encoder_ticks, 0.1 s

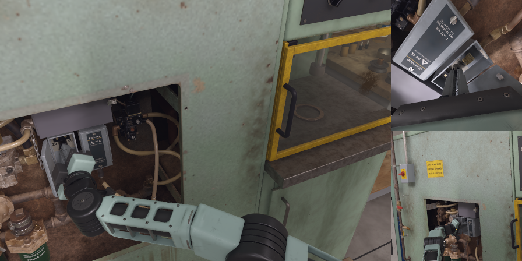R joints -48 62 -1 36 82 -44 -137, 907 414 1042, 100 7 1, -3 50 -86, 6. Torso joints 485. Camera 150 410 1593, 74 -34 -58, -42 -91 0
1497,2751,2036,2463,2980,1543,485,6,485

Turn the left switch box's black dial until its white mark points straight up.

1498,2752,2041,2459,2984,1543,514,0,485
